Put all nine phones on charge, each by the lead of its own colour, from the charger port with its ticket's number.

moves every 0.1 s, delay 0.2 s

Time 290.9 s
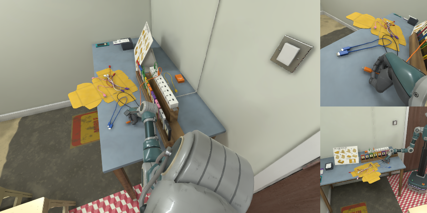C547 R457679386472595484451500587000t518537605i520552607m506543570r490541562l478540556e498634293 E436547

Rt500507497i500493496m500500497r500501498l500501498
hold
Rt501508496i502492496m500501497r500501498l500500498
R500497498t501509496i502492495m500501498l500501498
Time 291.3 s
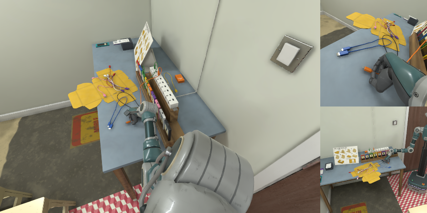C547 R457679386472595484451500587000t518537605i519552607m506543566r490541559l479541553e498634293 E436547

R500485498t501510495i502491495m500501499l500500499
R500469499i502490494m500500501e493498501
R500456499i502491495m500501500r499501500
R501447500t500508497i501493496m500501499r499501499l500501499
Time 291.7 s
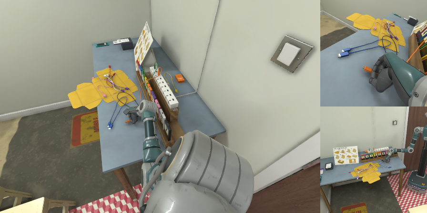C547 R457673386472595484451501587000t518538606i519552607m506544565r490542557l478541552e497633292 E436547

R502440501t501509496i502492495
R503435503501500497500t501510495i502490494m500500499r500501499
R503434504504500492500t501512493i502488492e506491527
R503435505507500487500t502514492i503487491e509489532
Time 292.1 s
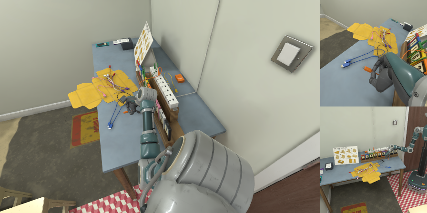C547 R458649387473595485452501587000t518538606i519552608m506545564r490543557l478542551e495631297 E436547

R506439507509499483500t502515491i503486490
R508448512512499479500t502516491i503485490
R512463517515499473500t502516490i503485489e505484529
R515479521517499470500t502515491i503486490e510489522
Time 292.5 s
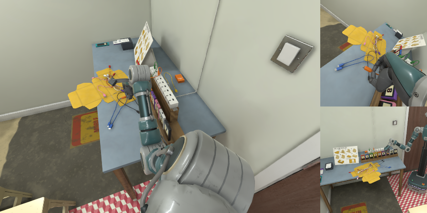C547 R460624391496600498451500587000t518538606i519552608m506545563r490543556l478542551e497626310 E436547

R516492523518499468500t501511494i502489493m500500499r500500499e517493516
R517500523519499468500t501509495i502491494e524497512
R517502523520498468500t501511494i502489493
R517503522521497468500t501513493i502488492
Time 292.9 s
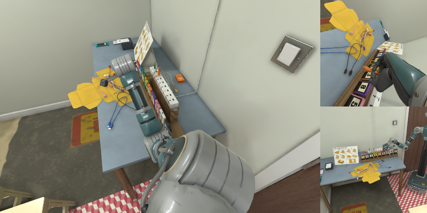C547 R469619402540589523450499587000t518538606i519552608m506545562r490543556l478542551e504623317 E436547

R518504523522497468500t501511494i502489493
R519504523521496470500t501513493i502488492
R519504522520494473500t502514491i503486490
R519506521519493477500t501514492i502487491
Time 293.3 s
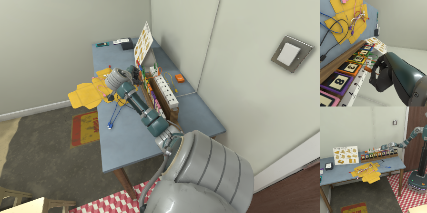C547 R477619413571552548446497584000t518538607i520552608m506545562r490543556l478542551e516622321 E436547

R519510519515492484500t501509495i502491494
R516515516510492490500t501508496
R512519510505495496500i502492495
R507517505502497499500t500505498i501495497m500500501r500500501
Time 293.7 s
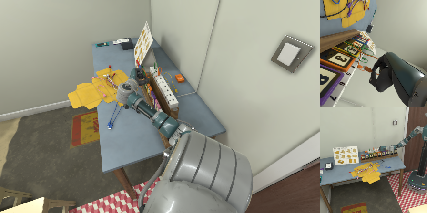C547 R483621422575523562437494578000t518538607i519552608m506545562r490543556l478542551e525621321 E436547

R503509501m500500503r500499502l501499502
Rm500499504r500499503
hold
Rm500500503r500499502l500499502
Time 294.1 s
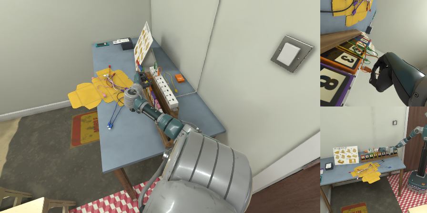C547 R486627424573519566434493575000t517538607i519552609m506544565r490542558l478541552e530621321 E436547

R501499498501499499500
R501500499503496497500
R501501500505494495500
R501503500505494495500
R501503499504495496500
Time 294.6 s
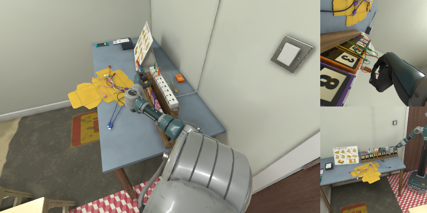C547 R486627425571515569431493572000t517538607i519552609m506544567r490541560l478540554e532620320 E436547

hold
hold
hold
R500499499
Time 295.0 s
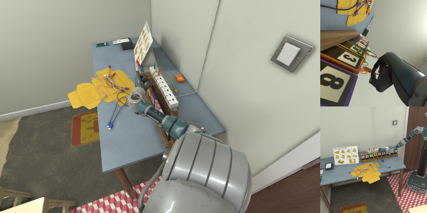C547 R486628425567509573427493568000t517538607i519552609m506544568r490541560l478540554e535620320 E436547

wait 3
R500500499
R500502499
R500504499
R501506498
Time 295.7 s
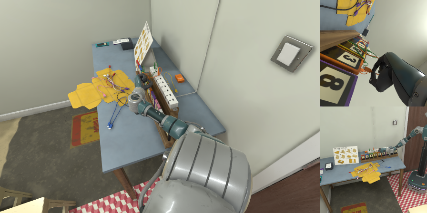C547 R485628425568509573427493568000t517538607i519552609m506544568r490541560l478540554e534620320 E436547

R501506498
hold
hold
Rt502506497i501494496
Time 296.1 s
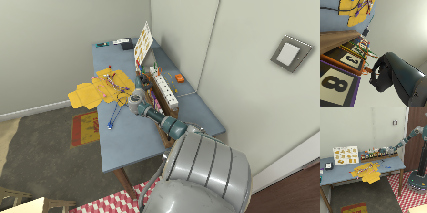C547 R485630425568508573427492568000t516538607i519552609m506544568r490541560l478540554e534621320 E436547

Rt502507496i501493495
Ri502492495
R500504499t503508496
R500505499t503509495i502491494
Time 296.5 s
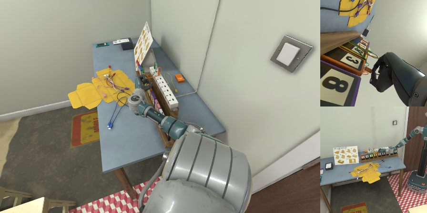C547 R485630426568509573427493568000t516538607i519552609m506544568r490541560l478540554e534621320 E436547

hold
R501505498t502510494i501490493
hold
Rt503511494i502489493m500500499r500501499
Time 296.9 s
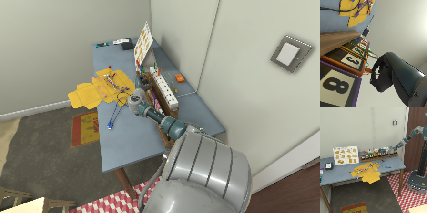C547 R485630426568508573427492568000t516538607i519552609m506544568r490541560l478540554e533621320 E436547

Rt503512493i502488492l501501499
hold
R500503497499500498500t504513492i503487491m500500499
R500503496496500496500
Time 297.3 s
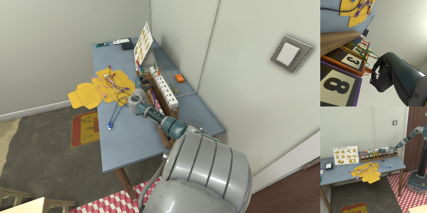C547 R485631426568509573427492568000t515538607i519552609m506544567r490542559l479541554e533621320 E436547

R500504496495500495500t504514491i503486490m500500498r500500499l500500499
R500506497
R500507498t504515490i503485489r500500499
R501508498
